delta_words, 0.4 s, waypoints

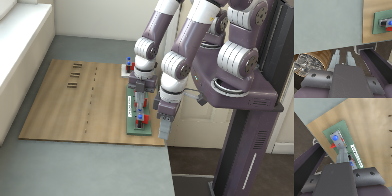R 46 672 1056, 0 100 0, -98 0 22, 0. L 120 613 824, 0 100 0, 29 0 96, 24. Base. Camera 759, 5 52 85, 99 -11 0

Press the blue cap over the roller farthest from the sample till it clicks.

R down 2 away 2 tipaway 0 L left 1 down 1 near 1 tipaway 0 B500500500
